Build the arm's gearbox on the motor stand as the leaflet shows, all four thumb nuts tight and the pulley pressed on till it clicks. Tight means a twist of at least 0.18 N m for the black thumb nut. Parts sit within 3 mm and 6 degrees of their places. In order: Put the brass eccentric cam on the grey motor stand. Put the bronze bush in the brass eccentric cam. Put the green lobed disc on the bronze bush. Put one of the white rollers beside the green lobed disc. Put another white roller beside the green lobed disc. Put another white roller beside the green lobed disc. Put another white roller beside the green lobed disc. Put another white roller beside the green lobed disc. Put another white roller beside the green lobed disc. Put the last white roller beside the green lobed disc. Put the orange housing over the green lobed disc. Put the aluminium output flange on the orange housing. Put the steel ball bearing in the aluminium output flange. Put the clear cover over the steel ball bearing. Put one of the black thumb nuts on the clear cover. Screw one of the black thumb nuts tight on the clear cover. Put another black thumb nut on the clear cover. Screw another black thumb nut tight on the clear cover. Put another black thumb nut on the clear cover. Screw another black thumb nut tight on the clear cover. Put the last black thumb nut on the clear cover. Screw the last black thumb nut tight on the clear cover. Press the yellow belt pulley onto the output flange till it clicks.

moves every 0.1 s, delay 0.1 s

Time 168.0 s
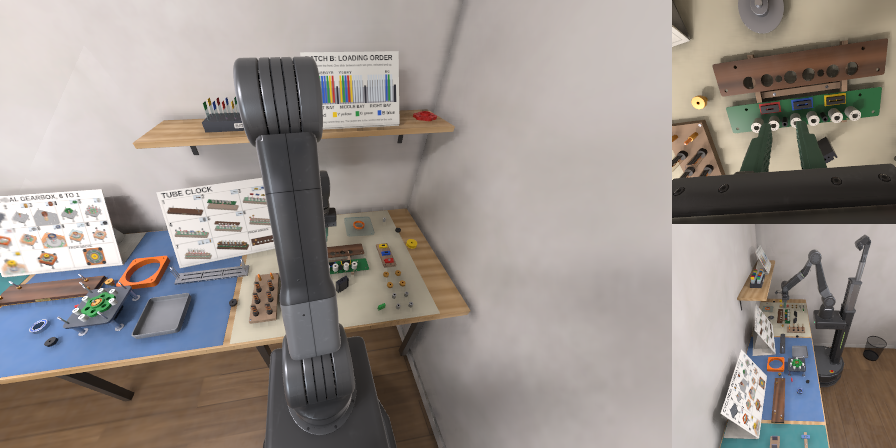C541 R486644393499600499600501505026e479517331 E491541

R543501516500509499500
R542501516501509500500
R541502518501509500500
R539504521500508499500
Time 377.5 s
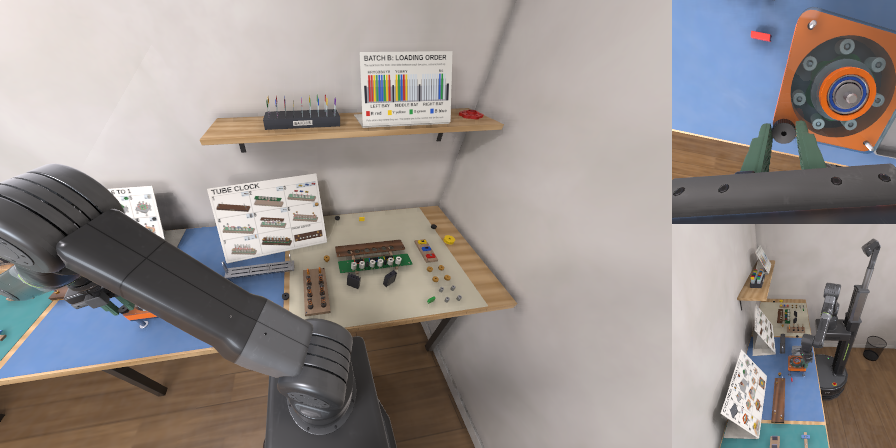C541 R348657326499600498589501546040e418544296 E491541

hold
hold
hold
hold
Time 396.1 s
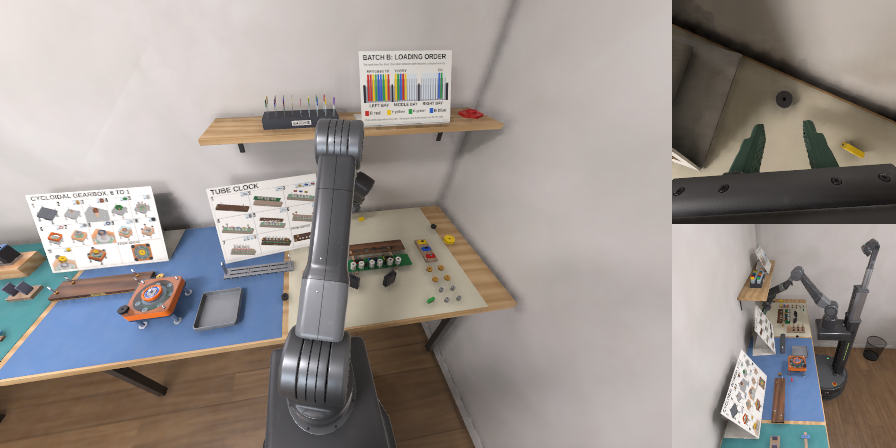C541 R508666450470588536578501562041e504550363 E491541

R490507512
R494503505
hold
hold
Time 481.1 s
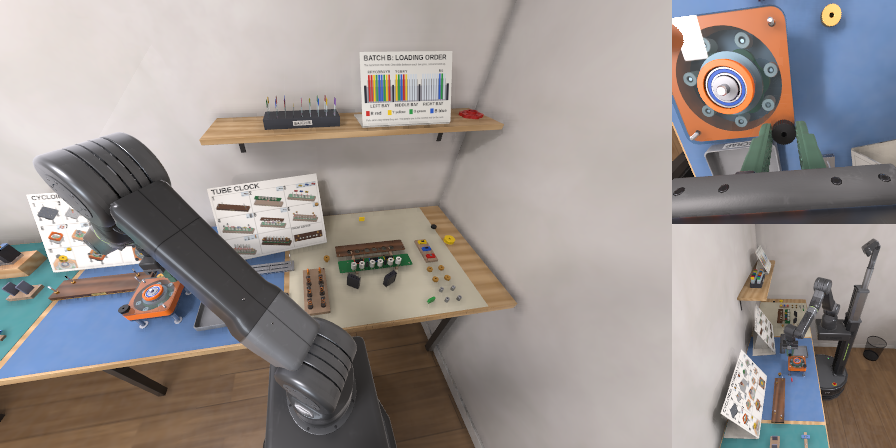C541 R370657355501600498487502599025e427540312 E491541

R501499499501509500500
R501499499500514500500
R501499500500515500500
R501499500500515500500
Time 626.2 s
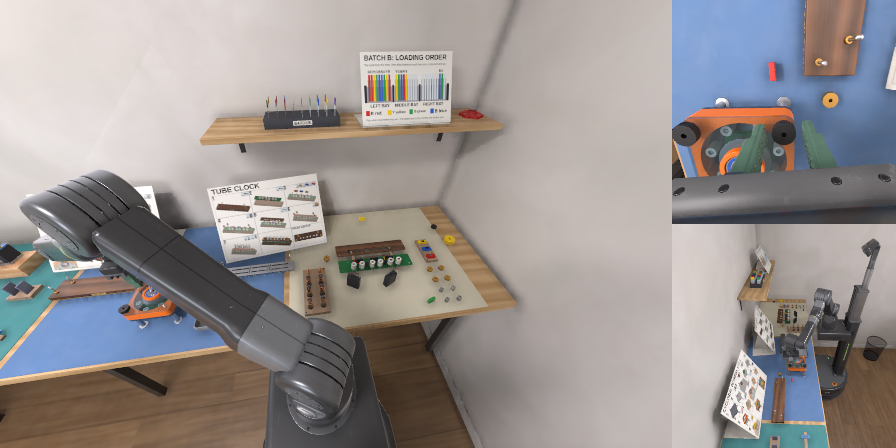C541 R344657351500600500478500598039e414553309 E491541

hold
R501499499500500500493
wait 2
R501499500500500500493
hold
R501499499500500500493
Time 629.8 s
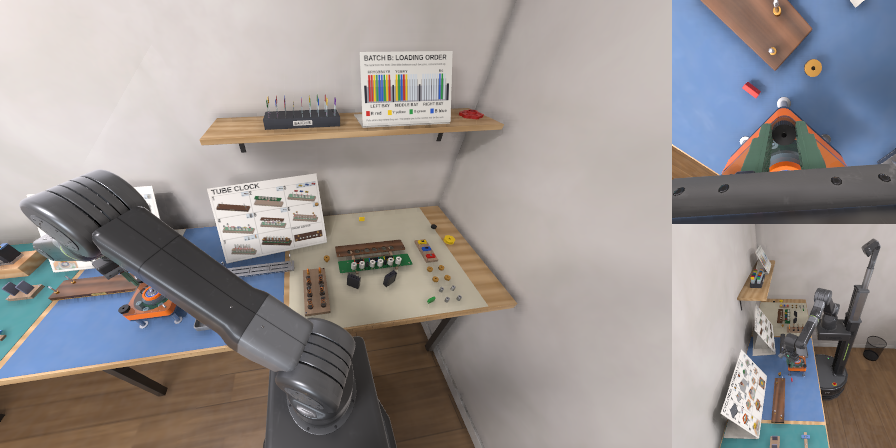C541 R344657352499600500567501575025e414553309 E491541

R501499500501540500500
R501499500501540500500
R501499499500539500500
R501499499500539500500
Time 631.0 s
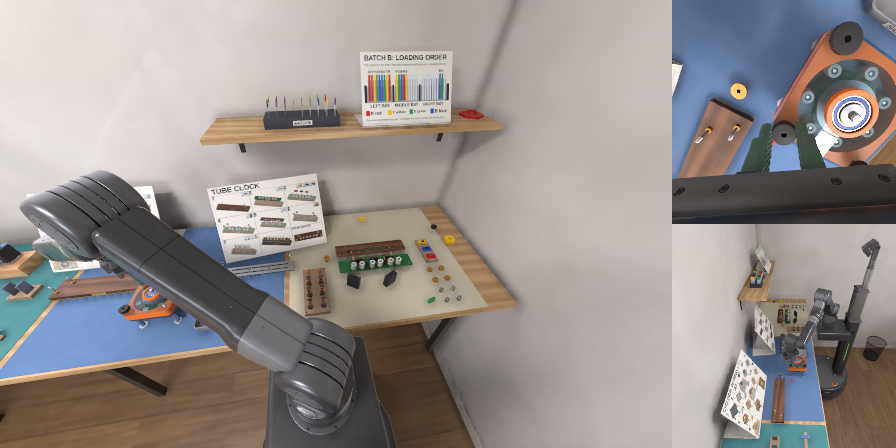C541 R346661360500600501557500418025e414557317 E491541

R501499499500534500500
R501499499500519500500
R501499499500506500500
hold
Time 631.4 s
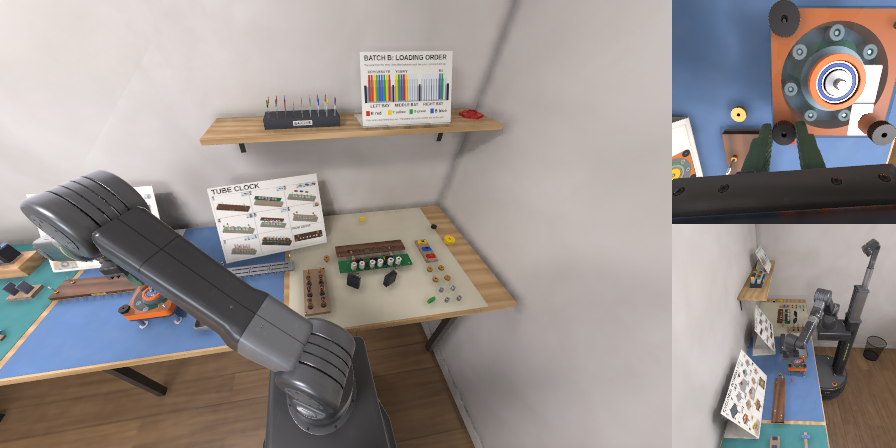C541 R345657351501600500522500402025e414553309 E491541

hold
R501499499500500500515
R501499499500500500514
hold
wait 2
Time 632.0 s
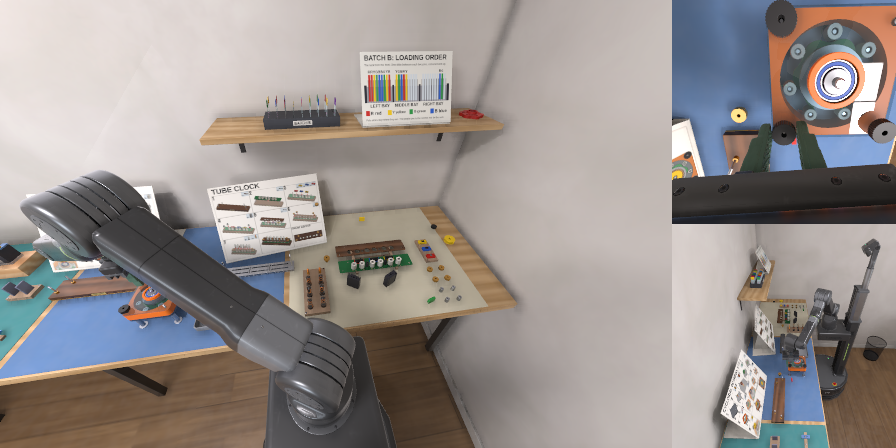C541 R345657351501600500522500402039e414553309 E491541

hold
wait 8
R501499500500496500500
R501499500500485500500
R501499500500474500500
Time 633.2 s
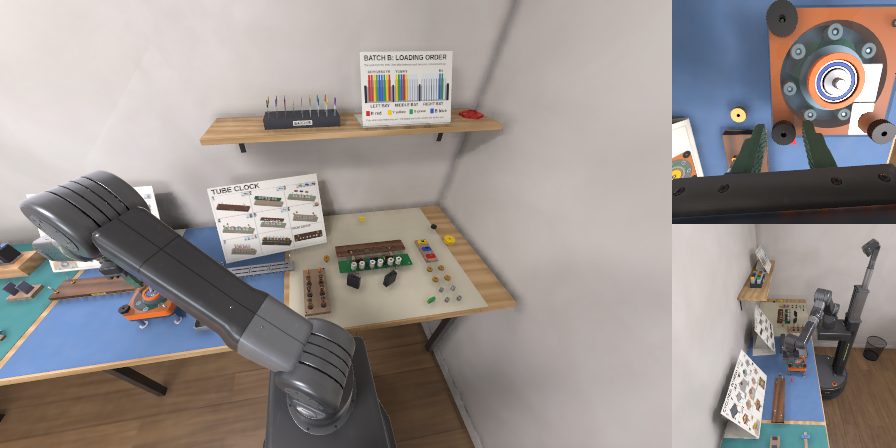C541 R345657351501600500527500404039e414553309 E491541

R501499499500470500500
R501499499500470500500
R501499499500470500500
R501499500500470500500
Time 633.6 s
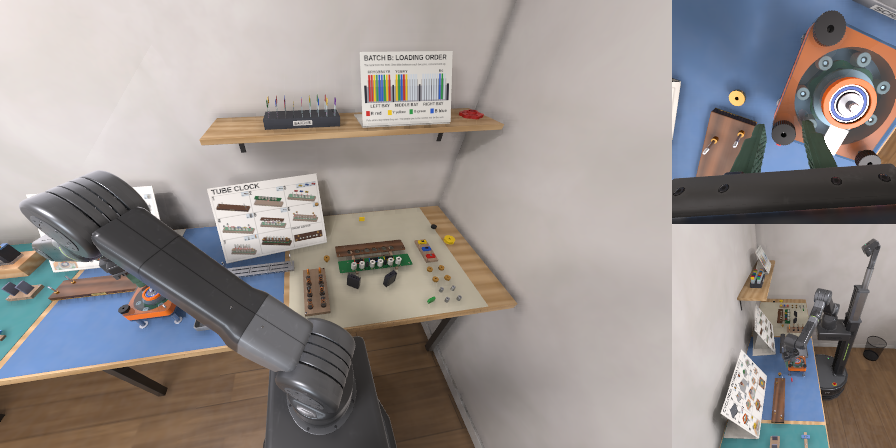C541 R345657351501600501566500425039e414553309 E491541

R501499500500470501500
R501499500500469500500
R501499499500469500500
R501499499500470500500
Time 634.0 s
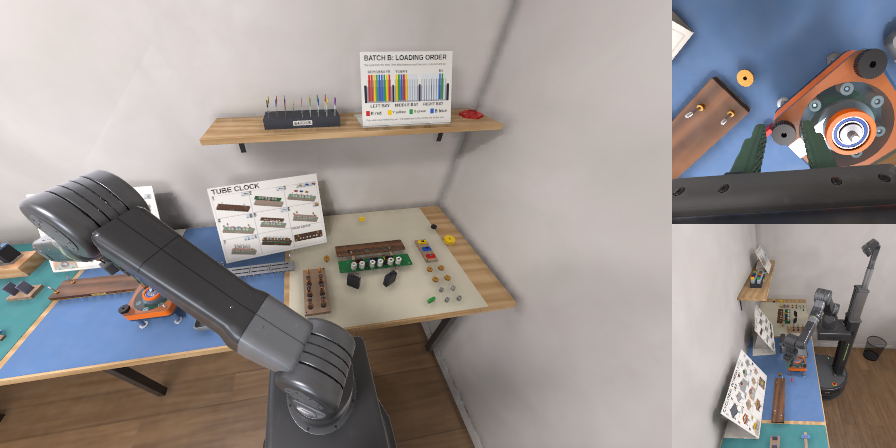C541 R345657352500600501593500463039e414553309 E491541

R502499499500470500500
R501499500500470500500
R501499500500470500500
R501499500500470500500
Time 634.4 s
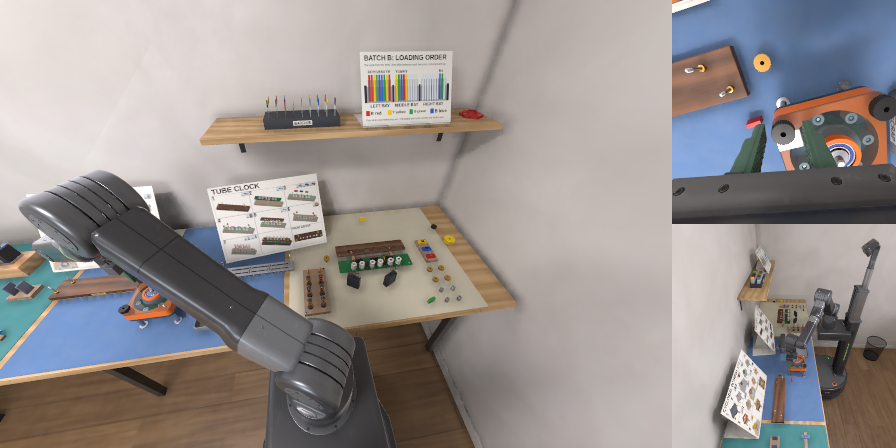C541 R345657352500600501600500509039e414553309 E491541

R501499499500470500500
R501499499500470500500
R501499499500470500500
R501499500500469500500
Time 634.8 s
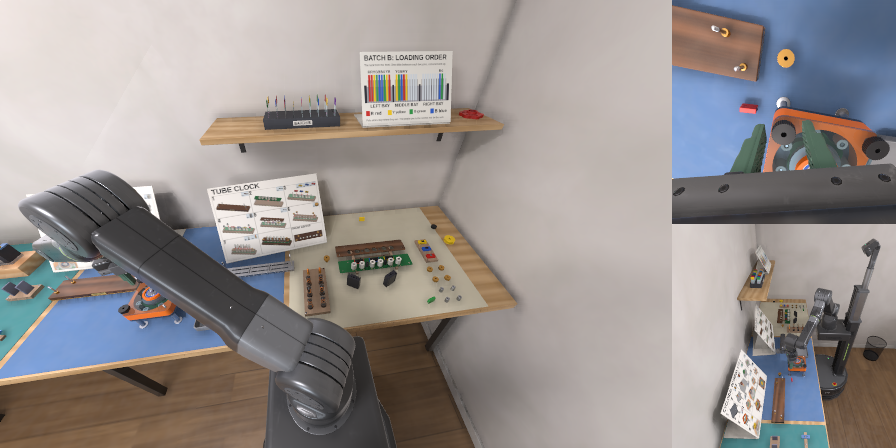C541 R345657352500600501585500552039e414553309 E491541

R501499500500469500500
R501499500500470500500
R501499499500470500500
R501499499500470500500
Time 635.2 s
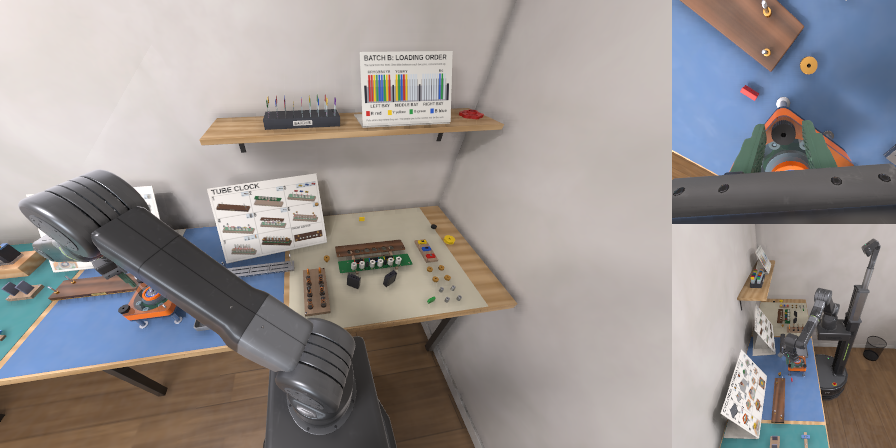C541 R344657352500600500552500585039e414553309 E491541

R501499499500470500500
R501499499500470500500
R501499499500470500500
R500499500500470500500
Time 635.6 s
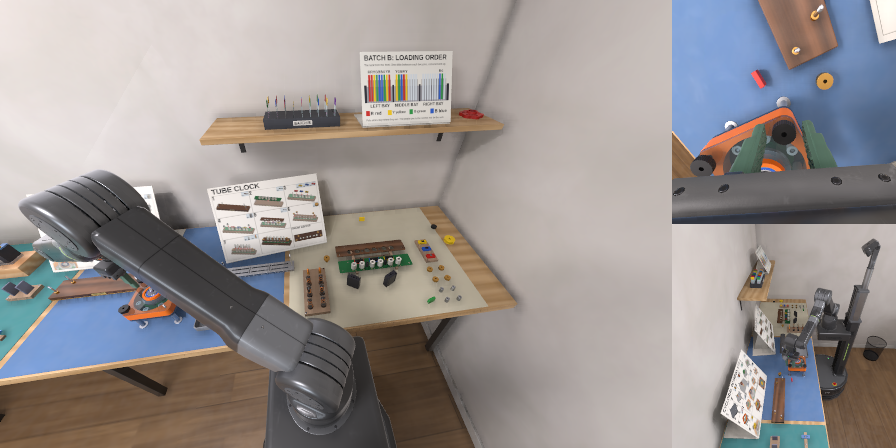C541 R344657351500600500509500600039e414553309 E491541

R500499500500473500500
R501499499500485500500
R502499499
hold
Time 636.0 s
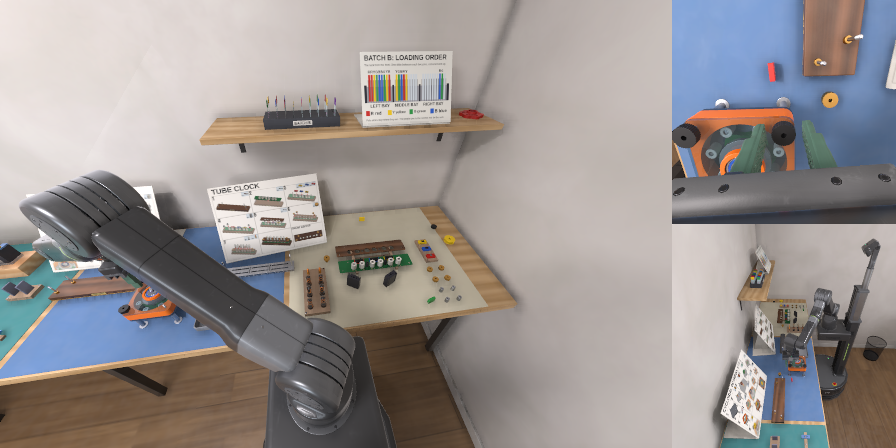C541 R344657351500600500478500598039e414553309 E491541

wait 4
R501499499500500500493
hold
hold
R501499500500500500504
hold
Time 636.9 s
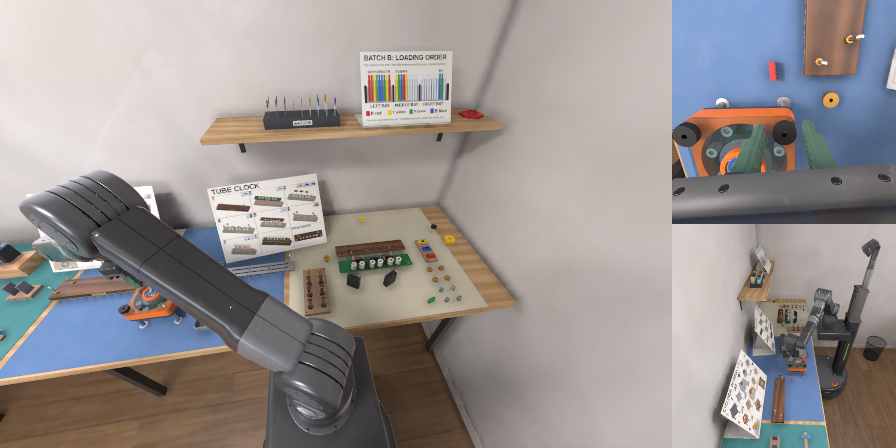C541 R344657351500600500479500598032e414553309 E491541

R501499499500500500493
hold
hold
R502499500500500500504
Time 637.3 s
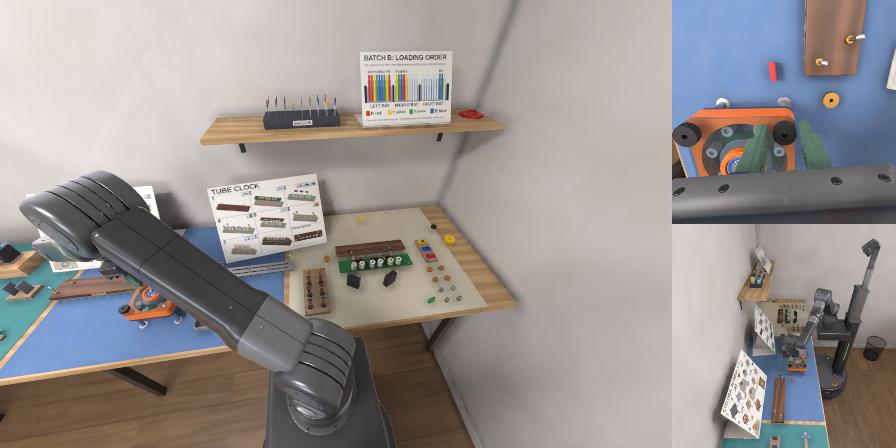C541 R344657351500600500479500598033e414553309 E491541

hold
R501499499500500500493
R501499499
hold
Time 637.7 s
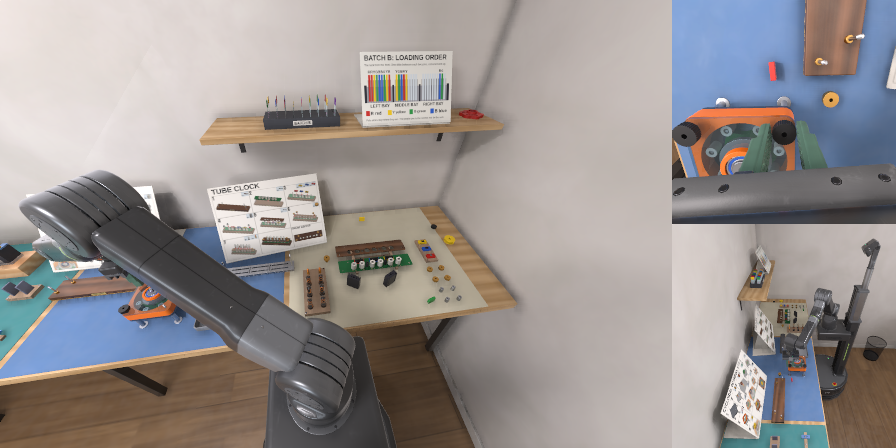C541 R344657351500600500478500598027e414553309 E491541

hold
hold
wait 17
R501499499500505500500
R501499499500520500500
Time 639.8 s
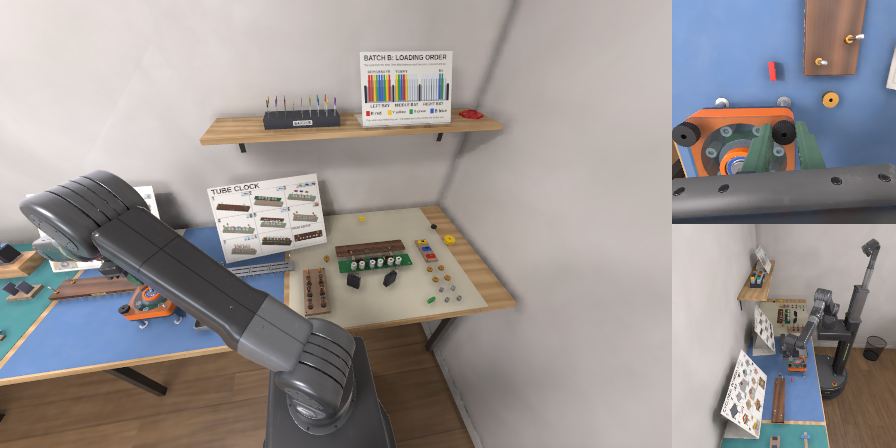C541 R344657351500600500479500598025e414553309 E491541

R501499499500533501500
R501499500500538501500
R501499500500539500500
R501499500500539500500
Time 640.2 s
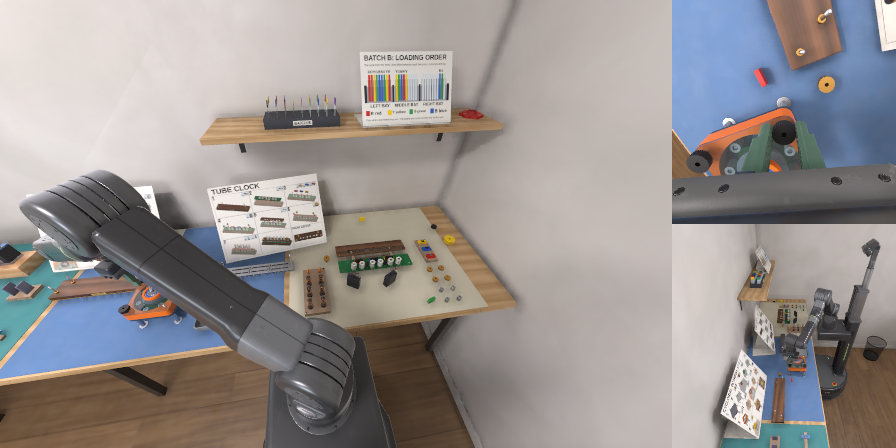C541 R344657351500600500528500596025e414553309 E491541

R501499499500539500500
R501499499500539500500
R501499499500539500500
R501499499500540500500
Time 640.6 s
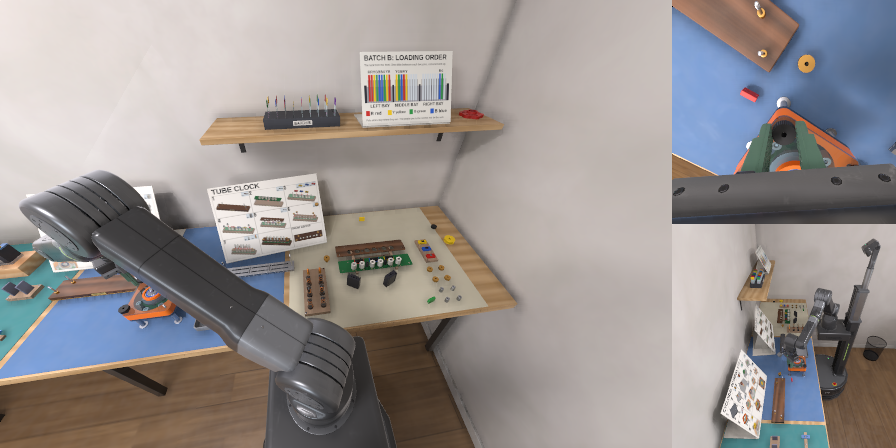C541 R344657352500600500577500564025e414553309 E491541

R501499499500540500500
R501499500500539500500
R501499500501536500500
R501499499501527500504
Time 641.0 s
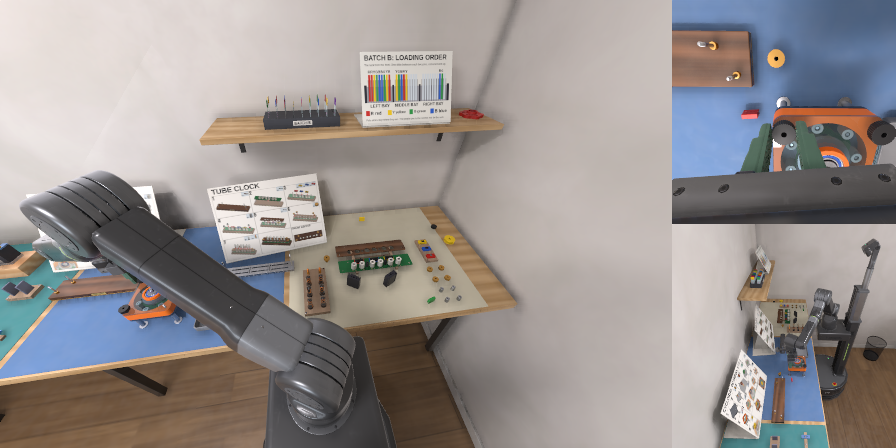C541 R345657352500600500599500511026e414553309 E491541

R501499499500518500500
R501499499500514500500
R501499500500513500500
R501499499500513501500
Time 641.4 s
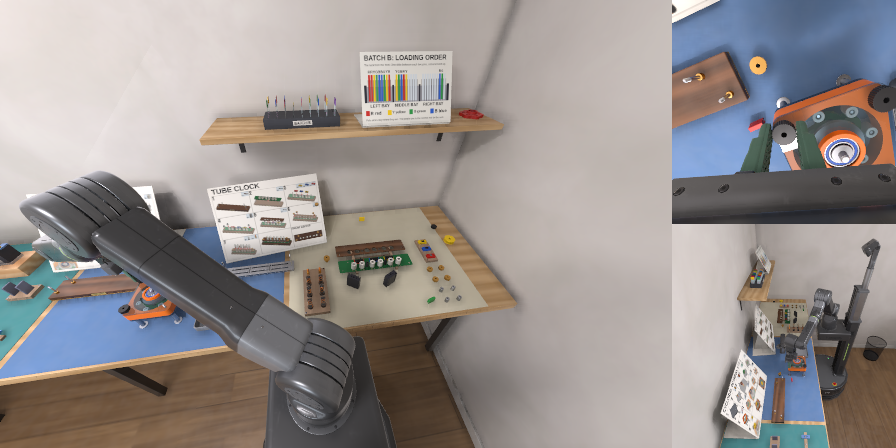C541 R345657352501600501598500482025e413553309 E491541

R501499500500513501500
R501499499500513500500
R501499499500513500500
R501499499500517500500
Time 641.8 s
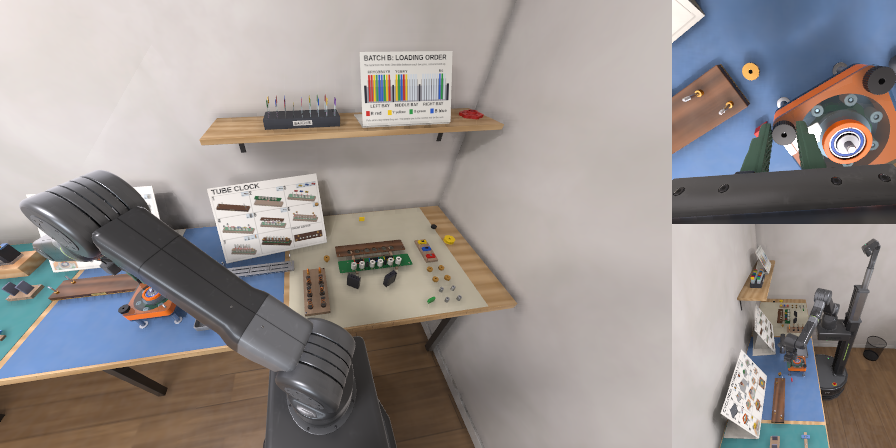C541 R345657352500600501593500464026e414553309 E491541

R501499500500527500500
R502499500500535500500
R501499499500491500500
hold
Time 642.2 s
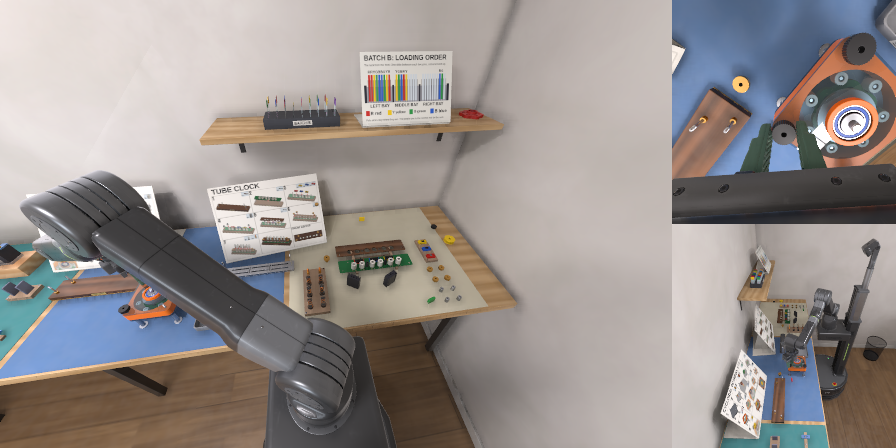C541 R345657352500600500574500433025e414553309 E491541

hold
hold
hold
R501499499500500500515
R501499499500500500514
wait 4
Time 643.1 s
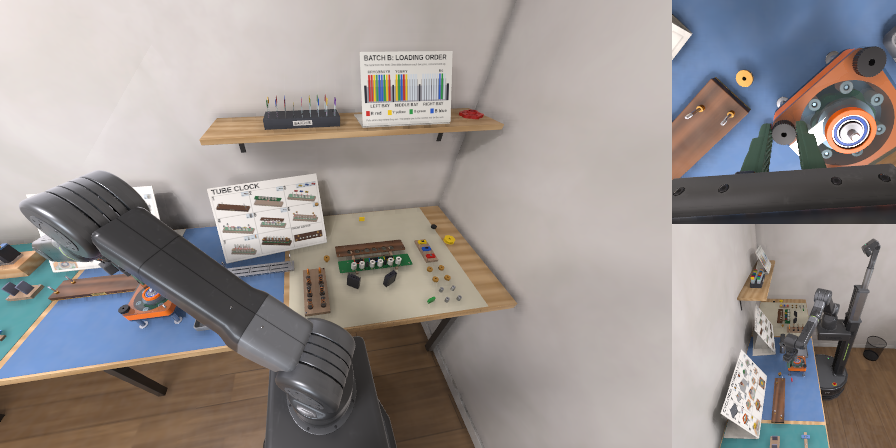C541 R345657351500600501587500451025e414553309 E491541

hold
hold
R501499500
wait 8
R501499499500496500500
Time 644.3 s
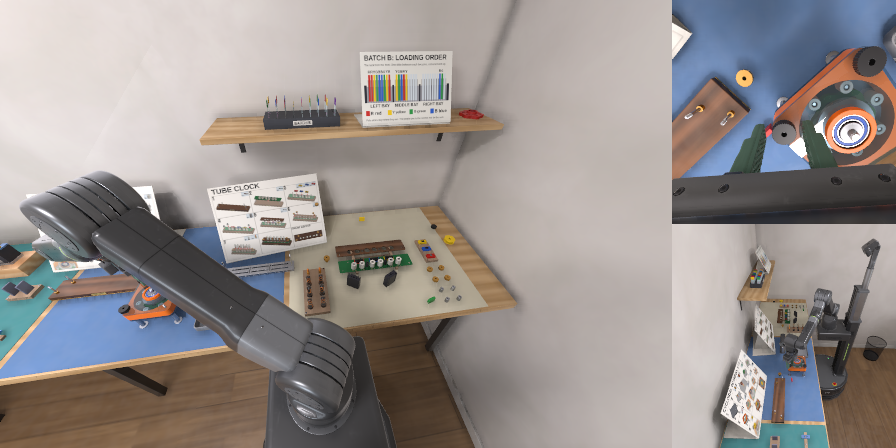C541 R345657351500600500587500451039e414553309 E491541

R501499499500485500500
R501499500500474500500
R501499500500470500500
R501499500500470500500
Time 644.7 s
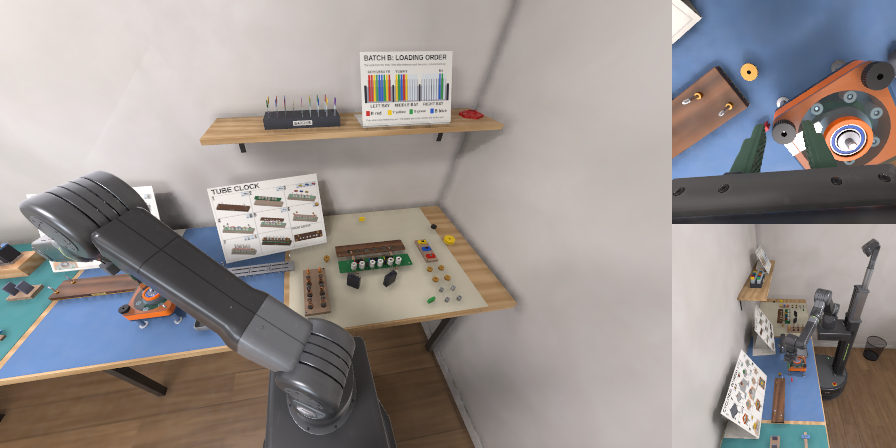C541 R345657352501600500597500477039e413553309 E491541

R501499499500470500500
R502499499500473500500
R502499499500485500500
hold
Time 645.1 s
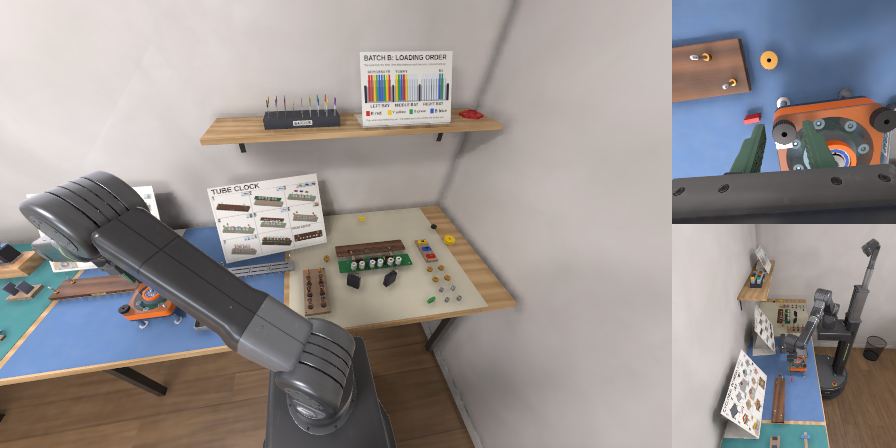C541 R345657351500600501598500517039e414553309 E491541

hold
R501499500
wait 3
R501499499500500501461
hold
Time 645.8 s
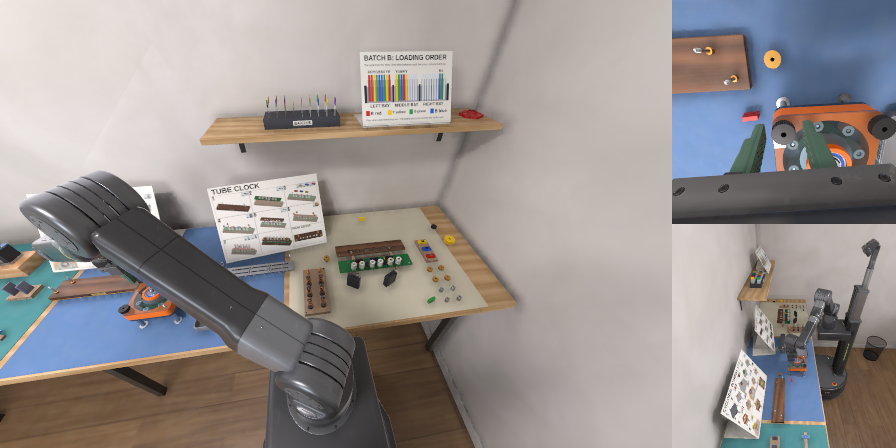C541 R345657352500600501598500518039e414553309 E491541

R501499500500500500500
hold
hold
hold
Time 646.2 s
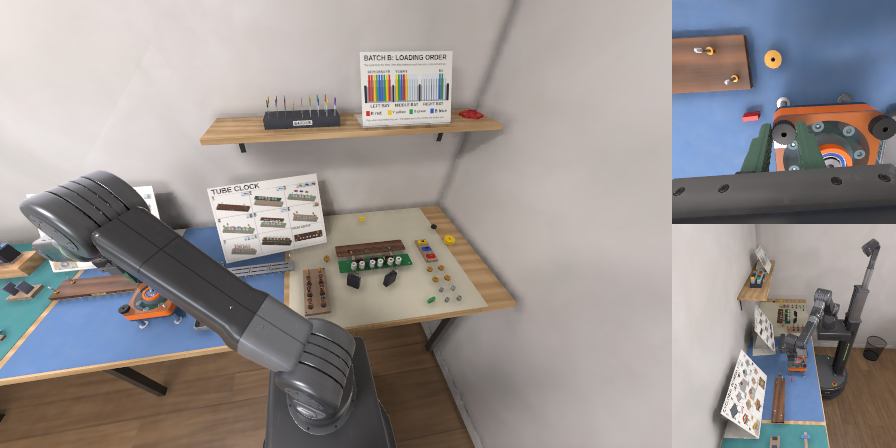C541 R345657352500600500598500518025e414553309 E491541

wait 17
R501499499500501500500
R501499499500505500500
R501499499500510500500
R501499500500511500500
R501499500500508500500
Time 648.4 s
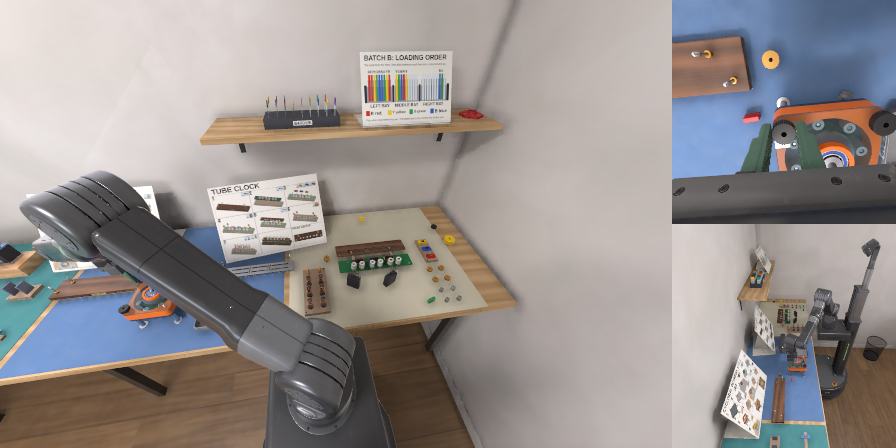C541 R345657351500600500600500509025e414553309 E491541

R501499500500505500500
R501499499500504500500
R501499499500504500500
R501499499500504500500
